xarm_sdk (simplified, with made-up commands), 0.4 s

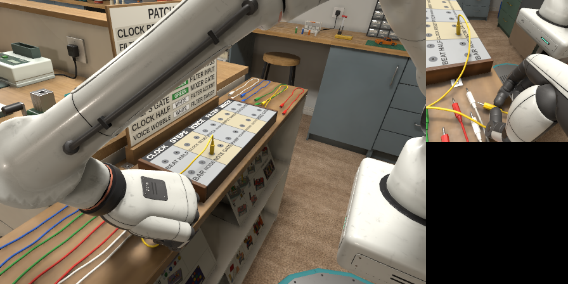R 487 288 10, 25 -23 -94, -68 -73 -1, 0, tips 25 53 155, 26 78 157, 9 64 89, -14 61 80, -31 59 72. Base. Camera 234 579 421, 40 -76 -51, -87 -50 6
arm.set_servo_cartesian([486.6, 287.7, 10.0, -179.5, -19.8, -43.0])
arm.set_gripper_position(0)
arm.move_thumb(25.2, 52.6, 154.7)
arm.move_index(26.0, 77.9, 156.8)
arm.move_middle(9.3, 64.2, 89.3)
arm.move_ring(-14.2, 61.2, 79.7)
arm.move_little(-31.3, 58.9, 72.4)
base.move(0.0, 0.0, 0.0)

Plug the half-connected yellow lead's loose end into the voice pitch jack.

arm.set_servo_cartesian([486.6, 287.8, -1.6, -179.6, -20.0, -42.9])
arm.move_thumb(25.3, 55.7, 153.8)
arm.move_index(26.3, 74.6, 155.4)
arm.move_middle(9.4, 62.4, 93.3)
arm.move_ring(-14.1, 60.2, 82.3)
arm.move_little(-30.3, 58.4, 74.9)
